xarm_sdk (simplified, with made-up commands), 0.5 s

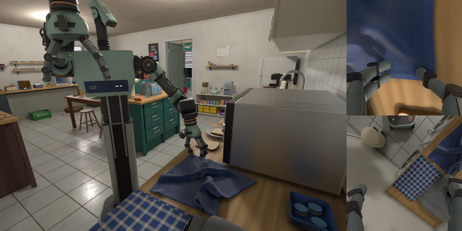R 623 12 1329, 0 0 -100, 0 100 0, 126, tips 0 -75 146, 12 74 147, -12 74 147. L 455 415 936, 22 13 -97, -83 -49 -26, 43, tips 0 29 145, 12 -31 146, -12 -31 146. Camera 1132 167 1347, -94 19 -29, 21 98 -3
right.set_servo_cartesian([622.7, 12.1, 1329.5, -179.9, -0.1, 180.0])
right.set_gripper_position(850)
right.move_thumb(0.0, -74.9, 145.6)
right.move_index(11.5, 73.6, 146.7)
right.move_middle(-11.5, 73.6, 146.7)
left.set_servo_cartesian([454.5, 414.9, 935.6, -165.2, 0.0, -59.7])
left.set_gripper_position(290)
left.move_thumb(0.0, 29.2, 145.3)
left.move_index(11.5, -31.0, 146.5)
left.move_middle(-11.5, -31.0, 146.5)

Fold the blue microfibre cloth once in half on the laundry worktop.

right.set_servo_cartesian([622.8, 12.7, 1329.6, -179.8, -0.2, 180.0])
left.set_servo_cartesian([464.9, 401.6, 969.9, -164.2, -1.2, -55.2])
left.set_gripper_position(326)
left.move_thumb(0.0, 33.1, 145.2)
left.move_index(11.5, -31.3, 146.5)
left.move_middle(-11.5, -31.2, 146.5)
